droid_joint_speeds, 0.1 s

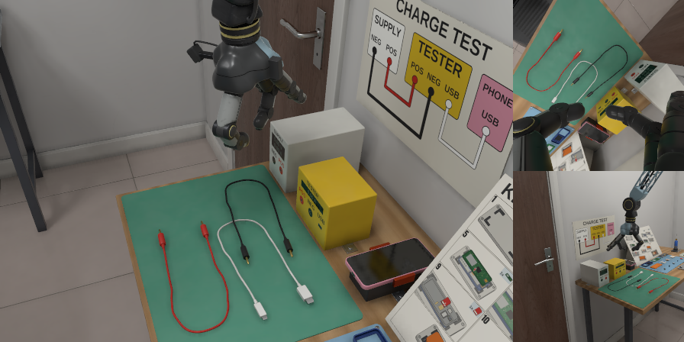R joints -2 24 11 119 -8 31 -28, 637 111 224, 11 2 -99, 69 72 9, 32, tips 0 -34 158, 30 121 160, 0 22 160, -30 121 160. Torso joints 563. Camera 480 -601 692, 18 78 -60, 97 -22 0

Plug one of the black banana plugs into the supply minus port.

[-0.12, 0.06, -0.18, 0.12, 0.00, -0.21, 0.38, 0.83, 0.000, 0.016, 0.001, 0.000, 0.000, 0.000, 0.000, 0.000, 0.000, 0.000, 0.000, 0.000, 0.000]
